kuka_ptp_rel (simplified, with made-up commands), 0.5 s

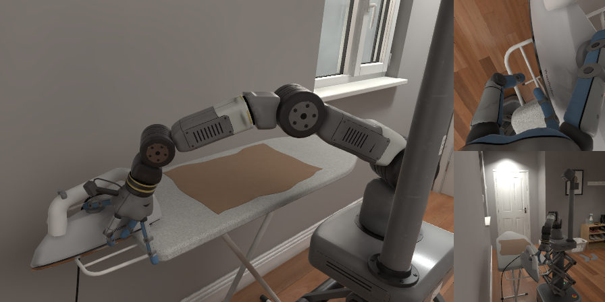R joints -57 58 54 -5 46 127, 361 496 909, 27 28 -92, 41 -90 -16, 24, tips 0 -19 123, 98 0 107, 0 19 123, -95 0 109. Torso joints 200. Camera -258 763 1361, 69 -63 -36, -66 -75 4

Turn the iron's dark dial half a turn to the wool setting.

PTP_REL {A1 0.15, A2 -0.36, A3 -2.38, A4 0.14, A5 2.70, A6 -0.34}
GRIP(24.7)
SET_index({index_x -1.5, index_y 0.0, index_z 0.0})
